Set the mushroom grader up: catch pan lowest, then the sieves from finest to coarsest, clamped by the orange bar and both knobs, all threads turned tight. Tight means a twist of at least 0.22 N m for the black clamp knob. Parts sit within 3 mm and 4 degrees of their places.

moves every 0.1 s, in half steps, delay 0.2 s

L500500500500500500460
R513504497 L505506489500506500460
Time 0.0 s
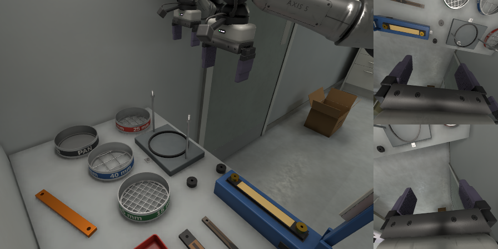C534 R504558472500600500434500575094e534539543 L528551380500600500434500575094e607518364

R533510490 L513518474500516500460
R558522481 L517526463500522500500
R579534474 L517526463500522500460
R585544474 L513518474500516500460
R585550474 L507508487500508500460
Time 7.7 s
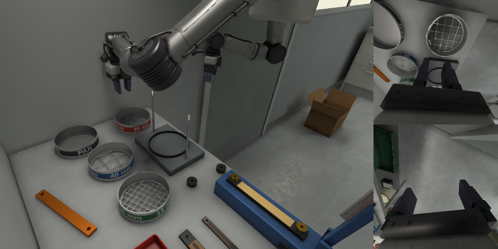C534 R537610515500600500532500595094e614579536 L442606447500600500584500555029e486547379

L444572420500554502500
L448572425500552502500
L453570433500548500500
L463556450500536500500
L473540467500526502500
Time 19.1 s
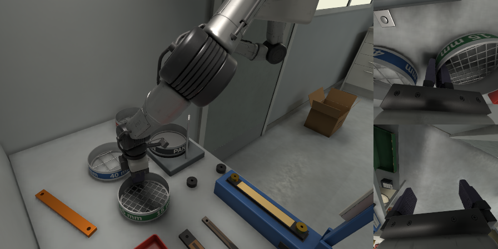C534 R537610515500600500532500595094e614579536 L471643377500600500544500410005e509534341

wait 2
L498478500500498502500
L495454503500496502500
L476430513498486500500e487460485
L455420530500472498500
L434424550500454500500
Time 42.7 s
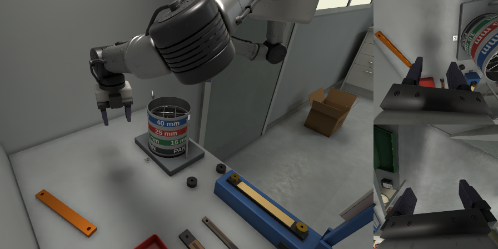C534 R536610515500600500532500595094e614579536 L455598393500600500592500539054e506522336

R500544500e500546500 L500544500e500542500
R500554500e502544500 L500554500e500550502
R500554500e502544500 L500554500e500548502
R500548500e502544500 L502548500e500546500
R500542500e500544500 L500540500e500542500
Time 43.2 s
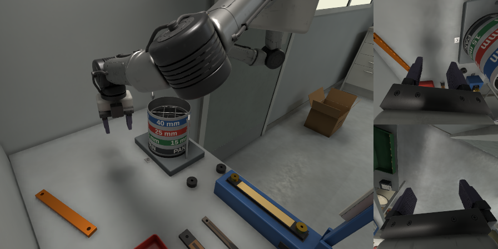C534 R536620515500600500532500595094e614589536 L455608393500600500592500539054e506532337

R500542500e500544500 L498542500e500544500
R500542500e500544500 L500542500e500544500
R500540500e500544500 L500542500500498500500e500542500
R500532500e498544500 L500532500e500536498
R500518500e498530500 L500518500e500524498
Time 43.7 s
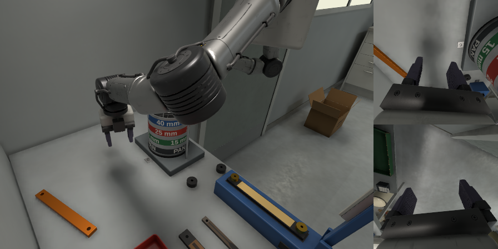C534 R536632515500600500532500595094e614600536 L455620393500600500592500539054e506544336

L500504500
hold
hold
hold
L488502483500494500500
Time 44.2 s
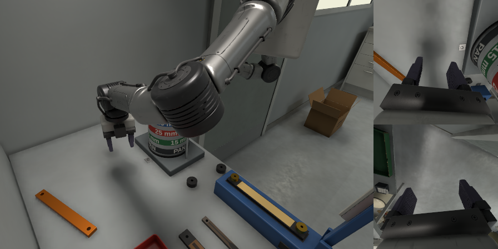C534 R536635515500600500532500595094e614604536 L455623393500600500592500540054e506547336

L473502460500486500500
L452504435500474500500
L440508419500466500500
L434516407500462500500
L431522405500462502500
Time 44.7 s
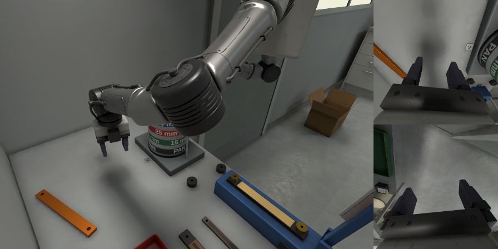C534 R537635515500600500532500595094e614604536 L449624383500600500586500551054e506545335

L431532405500462502500
L432540407500462500500
L439544413500464500500
L445544423498468500500
L459536442498476501500
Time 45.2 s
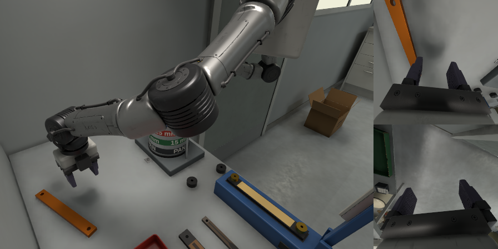C534 R537635515500600500532500595094e614604536 L430632356501600501561499579054e502551341

L472526464498484501500
L486514482
hold
L500500500500500500500
L500500500
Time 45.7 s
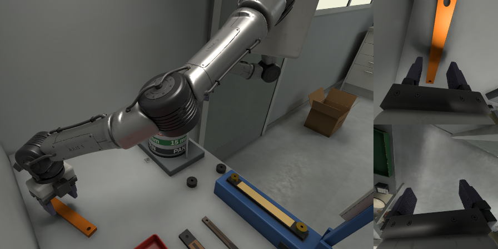C534 R537635515500600500532500595094e614604536 L424638347500600500551500586054e497556348

hold
hold
hold
L500524498
L500546498
L501554502
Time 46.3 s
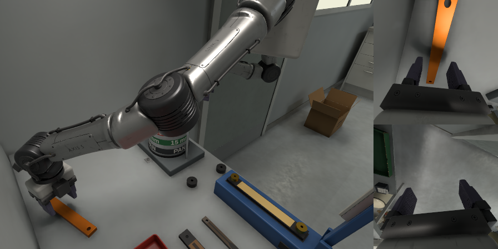C534 R536635515500600500532500595094e614604536 L424639347500600500551500586054e497557349

L500540502
L498522500
hold
hold
L500500500500500500460
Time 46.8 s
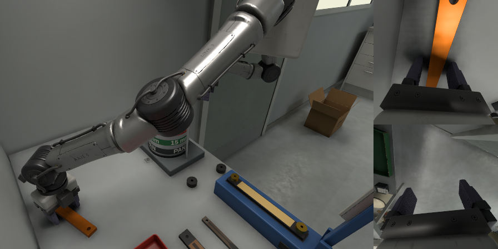C534 R536635515500600500532500595094e614604536 L424648347500600500551500586054e495562355

L502500500500500500460
L500500500500500500460
L500500500
L500500500500500500460
L500500500500500500464
hold
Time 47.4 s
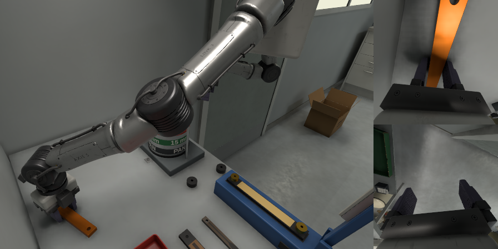C534 R536635515500600500532500595094e614604536 L424648347500600500551500586028e495562355

L500500500
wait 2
L501474502
L502448509500502500500
L510430533500508502500e523454442
L522428567500516500500
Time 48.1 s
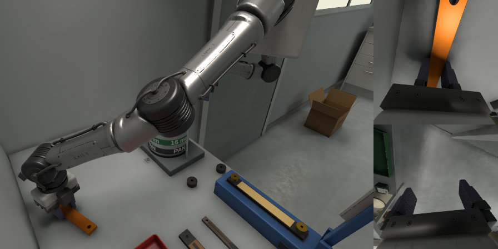C534 R537635515500600500532500595094e614604536 L424643348500600500551500586027e496559351

L533432599500522498500
L538440614500524498500
L538444621502526500500
L538444621502526500500
L538442621500526498500
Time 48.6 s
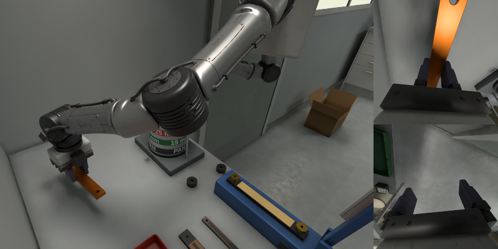C534 R537635515500600500532500595094e614604536 L432627372500600499566501575027e501550341

L538442621500528498500
L538442623502528500500
L538444621502526500500
L538444621500526500500e466512539
L538444621500526500500e459514548
